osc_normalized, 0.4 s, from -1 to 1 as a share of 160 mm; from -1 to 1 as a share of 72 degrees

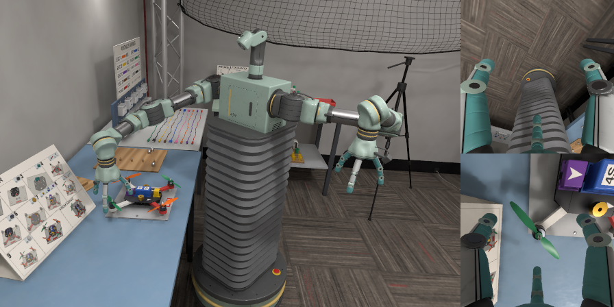R 657 -186 84, -5 -4 -100, -25 97 -2, 140, tips 0 -79 148, 67 39 148, -68 39 148. L 204 579 304, 0 0 -100, 99 15 0, 142, tips 0 82 147, 71 -41 147, -71 -41 147. Base. Camera 1245 873 810, -71 -57 -41, -65 76 6

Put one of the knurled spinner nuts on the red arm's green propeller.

[-0.015, -0.011, 0.028, 0.000, 0.001, 0.007, -0.83, 0.000, 0.071, -0.001, -0.050, -0.028, -0.001, 0.051, -0.028, -0.001, 0.000, 0.000, 0.000, 0.000, 0.000, 0.000, -1.00, 0.000, 0.000, 0.000, 0.000, 0.000, 0.000, 0.000, 0.000, 0.000, 0.000, 0.000, 0.000]
